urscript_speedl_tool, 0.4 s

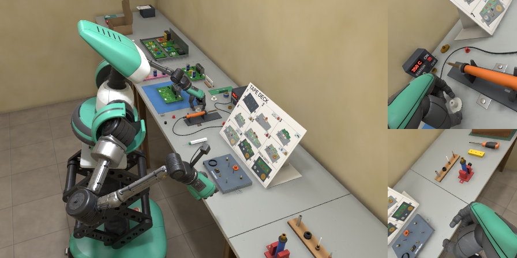R 69 895 895, 17 61 78, 65 52 -55, 15, tips 15 26 124, 15 68 125, 7 44 74, -10 41 66, -22 39 59. L 41 1079 1641, 6 100 -1, -99 6 11, 18, tips 15 -23 124, 15 -70 125, 6 -43 74, -10 -40 66, -22 -39 60. Base. Camera 1096, 1 60 80, 100 -2 0

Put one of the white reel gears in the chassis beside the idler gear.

speedl(in_tool([0.000, 0.000, 0.000, 0.00, 0.00, 0.00]), a=5) # right
rq_move(214) # right
set_thumb([0.000, 0.000, 0.000]) # right
set_index([0.000, 0.000, 0.000]) # right
set_middle([0.000, 0.000, 0.000]) # right
set_ring([0.000, 0.000, 0.000]) # right
set_little([0.000, 0.000, 0.000]) # right
speedl(in_tool([0.000, -0.001, -0.005, -0.01, -0.02, 0.00]), a=5) # left
rq_move(234) # left
set_thumb([0.000, -0.012, 0.000]) # left
set_index([0.000, 0.012, 0.001]) # left
set_middle([0.000, 0.000, 0.000]) # left
set_ring([0.000, 0.000, 0.000]) # left
set_little([0.000, 0.000, 0.000]) # left
set_base([0.000, 0.000, 0.000])
